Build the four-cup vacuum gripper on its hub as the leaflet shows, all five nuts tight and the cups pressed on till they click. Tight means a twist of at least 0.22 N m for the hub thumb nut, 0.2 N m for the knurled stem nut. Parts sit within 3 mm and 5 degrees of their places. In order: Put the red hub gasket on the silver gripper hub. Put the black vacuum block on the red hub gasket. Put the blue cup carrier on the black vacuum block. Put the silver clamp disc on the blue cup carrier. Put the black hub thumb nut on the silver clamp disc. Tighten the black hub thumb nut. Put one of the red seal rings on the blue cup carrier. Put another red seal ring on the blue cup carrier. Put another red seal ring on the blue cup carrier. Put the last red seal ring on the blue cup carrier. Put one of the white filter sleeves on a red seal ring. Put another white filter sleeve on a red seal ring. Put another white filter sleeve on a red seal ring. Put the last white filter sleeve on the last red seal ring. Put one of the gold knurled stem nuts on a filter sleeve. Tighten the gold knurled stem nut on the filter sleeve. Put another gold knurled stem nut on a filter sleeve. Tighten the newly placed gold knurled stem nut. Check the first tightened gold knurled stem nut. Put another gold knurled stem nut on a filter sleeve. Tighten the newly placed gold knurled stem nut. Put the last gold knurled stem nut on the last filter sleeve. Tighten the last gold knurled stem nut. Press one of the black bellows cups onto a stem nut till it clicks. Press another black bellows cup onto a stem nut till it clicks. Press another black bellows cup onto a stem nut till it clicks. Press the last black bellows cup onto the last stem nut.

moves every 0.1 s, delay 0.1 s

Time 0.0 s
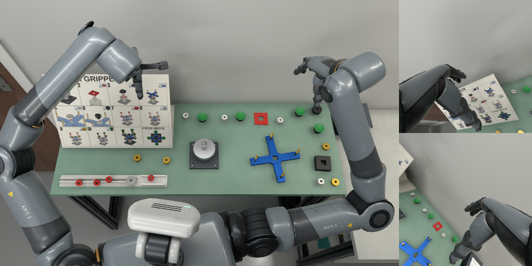C563 R576687384500600499474501596096t517487622i529606624m506607625r482607621e607701302 L455680388500600501526501403096t517513622i529394623m506393625r482393621e391666319

hold
R500498500 L500498500
R500493500e500493500 L500493500e500493500
R500486500e500486500 L500486500e500486500
R500480499e500480500 L500480499e500480500
R500475499e500477501 L500475499e501478500
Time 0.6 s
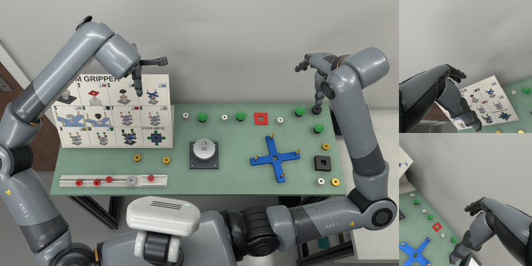C563 R576681384500600499474501596096t517487622i529606624m506607625r482607621e607695302 L455674388500600501526501403096t517513622i529394623m506393625r482393621e391661319

R500473499e499475502 L500473499e502477500
R500478500e500479501 L500479500e500479500
R500480500e500480500 L500480500e500479500
R499480500e500479500 L500479500e500479500
R499479500e500479500 L500479500e500479500
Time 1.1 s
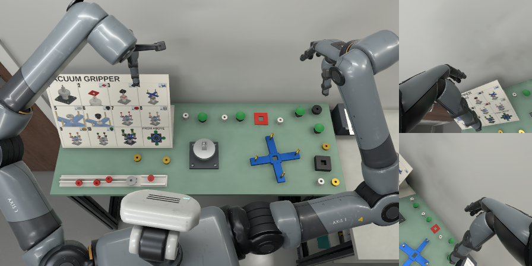C563 R576669384500600499474501596096t517487622i529606624m506607625r482607621e606683302 L455661388500600501526501403096t517513622i529394623m506393625r482393621e392649319

R500479500e500479500 L500479500e500479500
R500479500e500480500 L499480500e499479500
R500478500e500478500 L500478500e500478500
R500479500e500479499 L500478500e500479500
R500480500e500480499 L500480499e500480500
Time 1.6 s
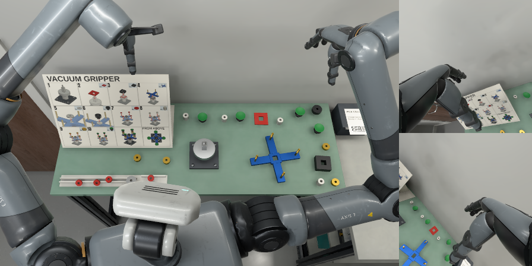C563 R576657384500600499474501596096t517487622i529606624m506607625r482607621e606671302 L455650388500600501526501403096t517513622i529394623m506393625r482393621e392637319

R500484499e500483499 L500484499e498482500
R500490499e501488498 L500490500e498486500
hold
hold
hold
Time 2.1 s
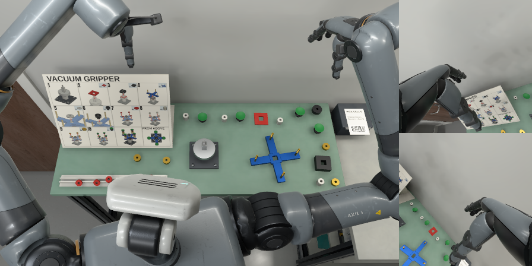C563 R577653384500600499474501596096t517487622i529606623m506607625r482607621e607667301 L455645388500600501526501403096t517513622i529394623m506393625r482393621e391631319

hold
hold
L499499486
L499499471
L499499458
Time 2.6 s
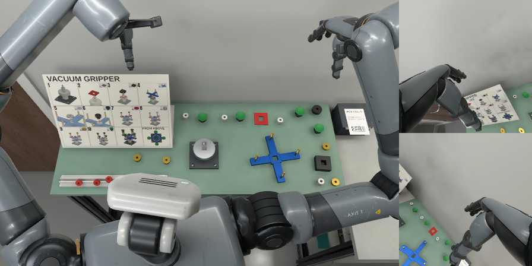C563 R577653385500600499474501596096t517487622i529606624m506607625r482607621e607667302 L455645382500600501526501403096t517513622i529394623m506393625r482393621e389631317

R499499499 L499499452e484490480
L500500460e488489481
L500500473
L500500488
hold
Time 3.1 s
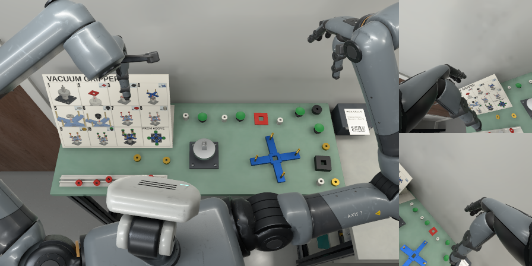C563 R576652384500600499474500596096t517487622i529606624m506607625r482607621e607666302 L455645365500600501526501403096t517513622i529394623m506393625r482393621e383628309

hold
hold
hold
L501500499
L503502498499501498500
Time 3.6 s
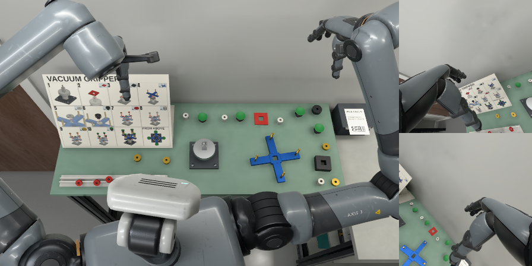C563 R576653384500600499474501596096t517487622i529606624m506607625r482607621e607666302 L456645365500600501526501403096t517513622i529394623m506393625r482393621e383628309

L507504497497502495500
L511506496496503492500e497505501
L514508493495504490500e496506501
L517508490493505487500e494509501
L521508487492506484500e493512502
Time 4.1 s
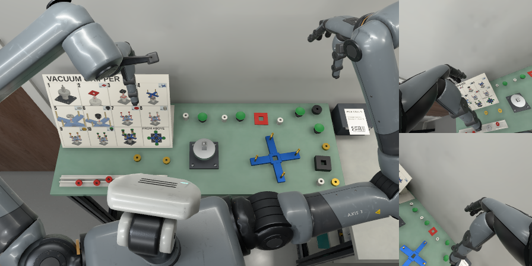C563 R576653384500600499474501596096t517487622i529606624m506607625r482607621e607666302 L463649362516598492518489402096t517513622i529394623m506393625r482393621e381631310

L525506484490506481500e493514502
L527504481488505478500e492516502
L528499479486504475500e490518501
L528493477483504472500e490518500
L527486477481502469500e490521500
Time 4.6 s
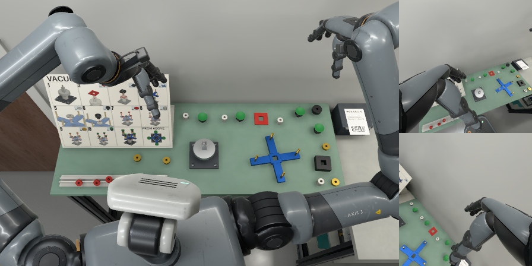C563 R576653384500600499474501596096t517487622i529606623m506607625r482607621e607666302 L479649351552579468499463407096t517513622i529394623m506393625r482393621e377640311

L525478477478500467500e489523499
L520470480475499465500e489525498
L514461486472497463500e488526496
L506454494469495462500e488528495
L495450504466493462500e490530495
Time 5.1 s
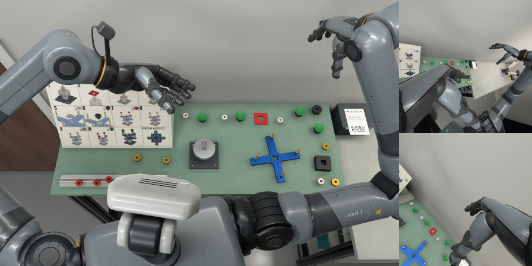C563 R576653384500600499474501596096t517487622i529606623m506607625r482607621e607666302 L490629341586511450467436431096t517513622i529394623m506393625r482393621e371652309

L484448515462491462500e488530491
L472451526459490462500e488531488
L460457536457490463500e487532486
L449467544455490464500e488533483
L439480549453491464500e488533479
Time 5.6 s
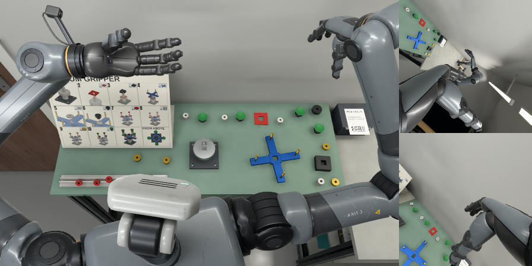C563 R576652384500600499474500596096t517487622i529606623m506607625r482607621e607666302 L472601357569428490429436473096t517513622i529394623m506393625r482393621e365668303

L432495549452493465500e488535474
L429507543453494467500e488531469
L429520536454496468500e489529465
L434531528456498469500e490525462
L442541521457499471500e492522461
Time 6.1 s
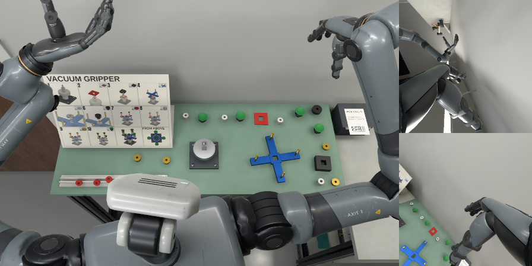C563 R576653384500600499474501596096t517487622i529606624m506607625r482607621e607666302 L432607381516425564402482504096t517513622i529394623m506393625r482393621e359682285

L452549514458500474500
L461556508458501475500
L468562502458501477500e498511461
L472566497459500480500e499508461
L473570492460498484500e501506463
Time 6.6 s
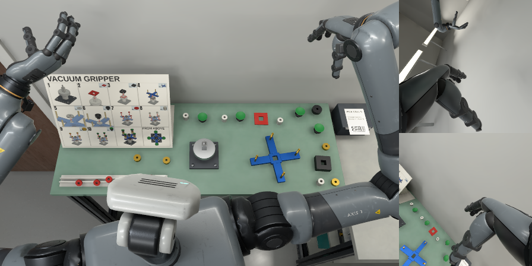C563 R576653384500600499474501596096t517487622i529606623m506607625r482607621e607666302 L411640386497489599405530500096t517513622i529394623m506393625r482393621e357688263

L470571488460495487500e502504465
L466570483461493490500e503503467
L463569476462493493500e504501468
L462565469463493495500e505500470
L463558463465493496500
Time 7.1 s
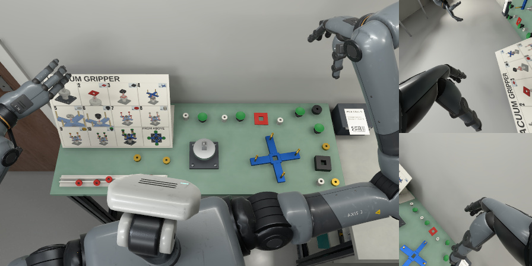C563 R576653384500600499474501596096t517487622i529606623m506607625r482607621e607666302 L392681374491557581414536465096t517513622i529394623m506393625r482393621e359690245

L466550459468495497500
L470543456470496497500
L474536454472497497500
L479528454475498498500e505492480
L482522455477499498500e504490482
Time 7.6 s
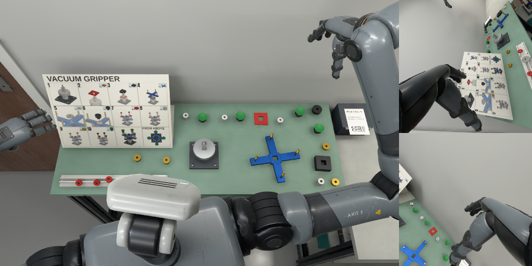C563 R576653384500600499474501596096t517487622i529606623m506607625r482607621e607666302 L378704348492591541418518445096t517513622i529394623m506393625r482393621e363689232

L486517457479500497500e504492484
L488513460482500497500e504492487
L490509465484500498500e503492489
L492506470486500498500e503494490
L494504475489501498500e502494494
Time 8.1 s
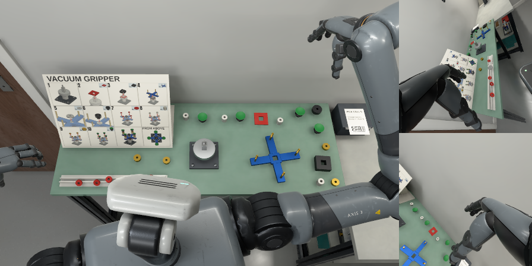C563 R576653384500600499474501596096t517487622i529606623m506607625r482607621e607666302 L373712325498599510419504442096t517513622i529394623m506393625r482393621e366686224

L495502480491501499500e501494495
L496502485493501499500e501496496
L498501490496500499500e501496498
L499500495498500500500e501499497
hold
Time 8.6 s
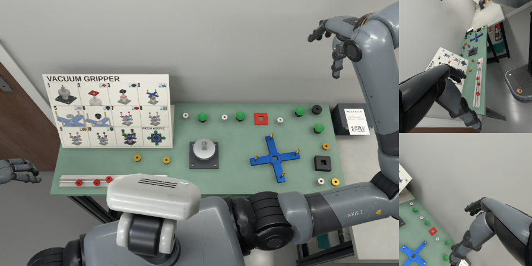C563 R576653384500600499474501596096t517487622i529606624m506607625r482607621e607666302 L371712317500600500418500442096t517513622i529394623m506393625r482393621e367684222

hold
L500500501
hold
Rm500499500
Rm500488501r501494501
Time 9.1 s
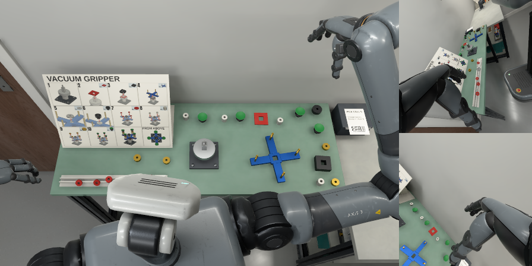C563 R576653384500600499474501596096t517487622i529606624m506607625r482607621e607666302 L371712317500600500418500443096t517513622i529394623m506393625r482393621e367684222

Rm500457489r503467498
Ri500499500m500442465r505439475
Rm500455456r504444454
Rm500479465r502468451
Rr500491472
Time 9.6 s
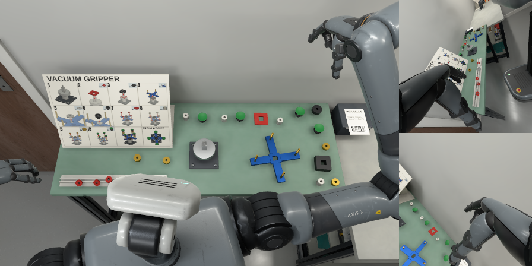C563 R576653384500600499474501596072t517487622i529605624m506546583r487541580e607666302 L371712317500600500418500443096t517513622i529394623m506393625r482393621e367684222

Rm500498493
Rm500499495r500500495
R499505498t500505501i499490501
R495516494500501500500t500510502i499485501
R491531493500502501500t500510501i499485497
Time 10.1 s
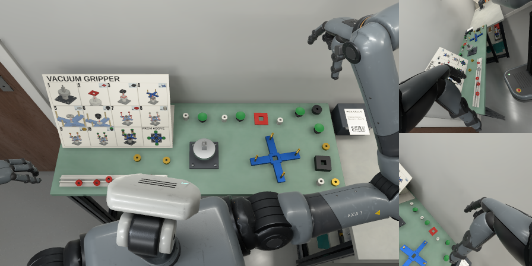C563 R575656383500600499474501597062t517492623i528596625m506544575r487540567e607669300 L371712318500600500418500443096t517513622i529394623m506393625r482393621e367684222

R487548498500503501500t500512499i499489494
R486561504500504501500t500511495i500494494
R486566511500504501500t500510497i500496499e499522480
R487567515500505502500t500513502i499488497m500500498r500500498e499514480
R489567518500505502500t500499501i500500499m500500501r500500499
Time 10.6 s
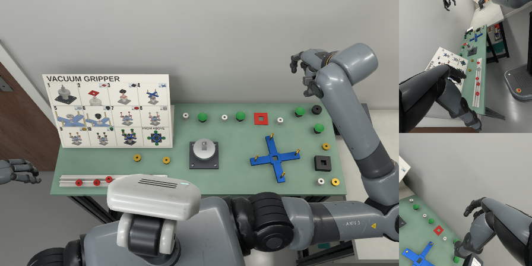C563 R568687386497600499482501598038t517509621i527581619m506544574r487540567e607682291 L371712317500600500418500443096t517513622i529394623m506393625r482393621e367684222

R490567519500506502500t500500496i500503500m500500501
R492567520500506502500t500506497i500498500m500500499r500500499
R493567521501506502500t501518497i499485498m500500497r500500497
R495567522501506502500t500498498i500502500m500500501r500500501
R496567522501506502500t500499500i500501500m500499500r500500501
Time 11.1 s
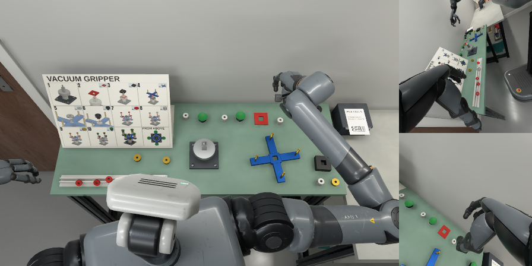C563 R563723396493600498492501600022t518520619i526573617m506544573r487540564e607684291 L371712317500600500418500443096t517513622i529394623m506393625r482393621e367684222

R497567521501506502500t500503499i500497499m500500497r500501498
R498567521501506502500t500511499i499488497m500500497r500500497
R500567521501506501500t501509498i500491498m500500497r500500497
R501564520502505501500i500497499m500500497r500500497
R501558518502504501500t500501500i500501500m500500497
